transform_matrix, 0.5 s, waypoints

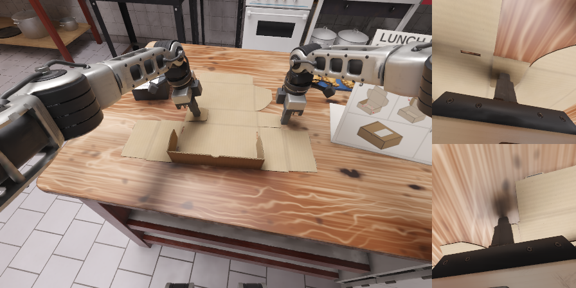R 578 -222 12, 0 -1 -100, -99 11 0, 0. L 606 64 21, 4 -25 -97, 99 -9 7, 0. Base. Head 0 52. Camera 111 -1 473, 62 0 -78, 0 -100 0
right matrix: -0.107 -0.994 -0.001 0.578 -0.994 0.107 -0.014 -0.222 0.014 0.000 -1.000 0.012; gripper: 0.000
left matrix: 0.107 0.993 0.042 0.606 0.963 -0.093 -0.252 0.064 -0.246 0.068 -0.967 0.021; gripper: 0.000
base: 0.000 0.000 0.000
head: 0.000 0.901

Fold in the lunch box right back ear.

right matrix: -0.102 -0.995 -0.003 0.580 -0.995 0.102 -0.002 -0.213 0.003 0.003 -1.000 0.019
left matrix: 0.105 0.994 0.037 0.606 0.964 -0.093 -0.247 0.066 -0.242 0.061 -0.968 0.005
base: 0.000 0.000 0.001
head: -0.001 0.899
